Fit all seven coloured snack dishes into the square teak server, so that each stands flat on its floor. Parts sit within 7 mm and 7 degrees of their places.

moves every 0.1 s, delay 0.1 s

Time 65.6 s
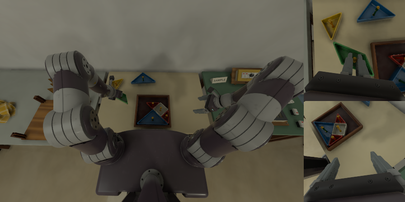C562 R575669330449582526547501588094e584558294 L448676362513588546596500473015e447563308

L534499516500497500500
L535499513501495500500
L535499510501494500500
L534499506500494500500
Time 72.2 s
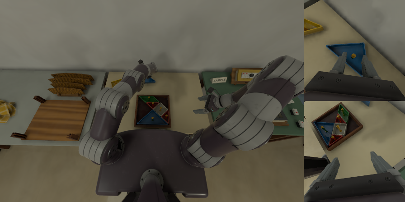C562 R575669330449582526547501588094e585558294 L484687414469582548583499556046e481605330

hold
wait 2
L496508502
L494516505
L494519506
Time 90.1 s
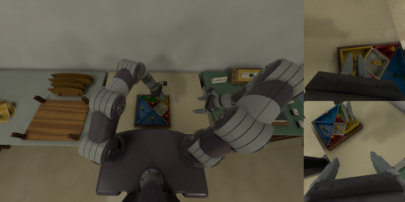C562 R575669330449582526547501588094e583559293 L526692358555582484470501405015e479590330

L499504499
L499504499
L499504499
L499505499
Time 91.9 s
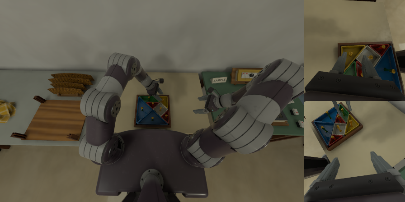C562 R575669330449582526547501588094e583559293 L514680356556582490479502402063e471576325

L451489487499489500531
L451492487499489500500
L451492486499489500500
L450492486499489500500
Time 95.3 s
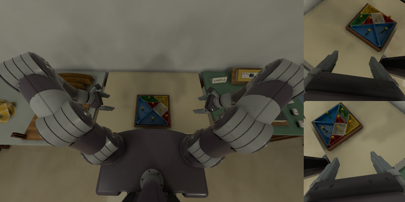C562 R575669330449582526547501588094e584559293 L434667336552582525543501410094e423558299

done
